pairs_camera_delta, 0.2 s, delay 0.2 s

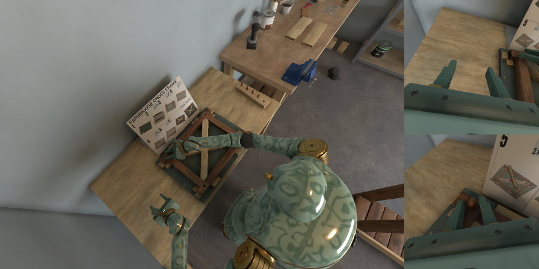R -208 122 1072, -80 35 49, -11 -88 45, 30. L -217 328 873, -61 -18 77, 61 -72 32, 60. Base. Camera 1912, -5 -45 -89

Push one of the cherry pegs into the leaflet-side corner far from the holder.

R: position x=+17 y=-22 z=-21 rotation rx=+0.0 ry=+0.8 rz=+0.8 | L: position x=+0 y=+0 z=+0 | base forward=+0 left=+0 turn_left=+0.0
